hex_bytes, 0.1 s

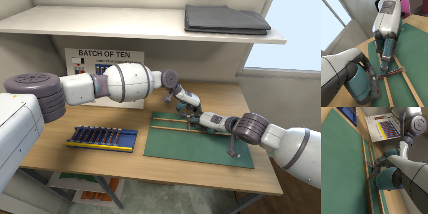R 219 606 454, 10 90 42, -78 -19 59, 0, tips 44 96 117, 39 137 149, 8 49 80. L 147 611 531, 4 100 -4, -100 4 -3, 3, tips 24 -40 133, 27 -72 136, 9 -56 79. Base. Head 0 46. Camera 631, 0 72 70, 100 0 0

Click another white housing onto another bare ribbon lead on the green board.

80B7FA819800800800FFF800800800800800800800800800800800800800800800FFF800800800800800800800800800800800800800800
